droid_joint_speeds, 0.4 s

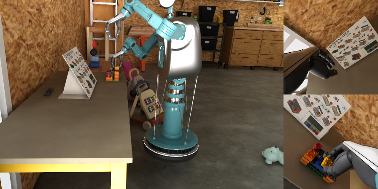R joints 42 24 -50 122 10 -102 56, 475 -106 824, 0 -1 -100, 100 -3 0, 26, tips 15 26 124, 21 67 125, 4 68 125. L joints 106 69 -65 115 76 -93 48, 501 332 1097, 0 0 -100, -100 -9 0, 14, tips 15 -32 125, 21 -61 126, 4 -62 126. Torso joints 238. Base. Camera 498 1832 1223, -12 -94 -31, -99 11 5

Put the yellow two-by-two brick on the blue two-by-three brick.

[-0.02, 0.01, -0.01, -0.01, -0.01, 0.03, 0.00, 0.88, 0.000, 0.000, 0.000, 0.000, 0.000, 0.000, 0.000, 0.000, 0.000, 0.00, 0.00, 0.00, 0.00, 0.00, 0.00, 0.00, 0.86, 0.000, 0.000, 0.000, 0.000, 0.000, 0.000, 0.000, 0.000, 0.000, 0.000, 0.000, 0.000, 0.000]
